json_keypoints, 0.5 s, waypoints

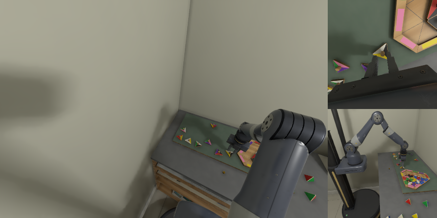R 568 -50 57, -1 0 -100, -23 -97 0, 24. Base. Camera 17 191 768, 68 33 -66, 44 -90 0
{"arm": {"points": [568.4, -50.8, 177.1, 572.7, -28.8, 57.1, 562.3, -71.9, 57.0]}, "base": [0.0, 0.0, 0.000]}

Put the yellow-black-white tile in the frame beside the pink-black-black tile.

{"arm": {"points": [568.9, -51.1, 158.0, 571.7, -32.2, 38.0, 562.9, -69.4, 38.0]}, "base": [0.1, 0.2, 0.001]}
